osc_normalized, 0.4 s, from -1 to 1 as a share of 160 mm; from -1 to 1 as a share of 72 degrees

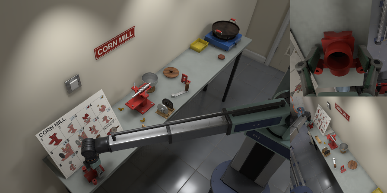R 764 -641 21, 0 0 -100, 12 99 0, 76. Base. Camera 1062 -35 1275, -51 -44 -74, -65 76 0

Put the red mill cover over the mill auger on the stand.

[0.001, -0.002, 0.000, 0.000, 0.000, 0.000, 0.51, 0.000, 0.000, 0.000]
